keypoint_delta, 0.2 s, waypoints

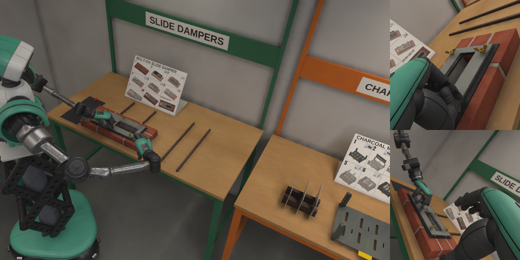R -204 1159 1165, -31 76 57, -35 -65 68, 96, tips 15 -8 124, 21 102 125, 4 103 125, -13 103 121, -27 98 105. L -408 1324 1492, 34 94 1, -90 32 -30, 0, tips 21 -45 80, 16 -53 126, 6 -44 74, -10 -40 66, -22 -39 60. Base. Camera 1397, 5 66 75, 100 -8 0

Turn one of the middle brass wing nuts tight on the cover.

R499499500502504497499498504t500500500m500501500r500501501l499503498 L500501532500500499500500499t500500500i501506498m500500500r500500500l500500501 B500500500
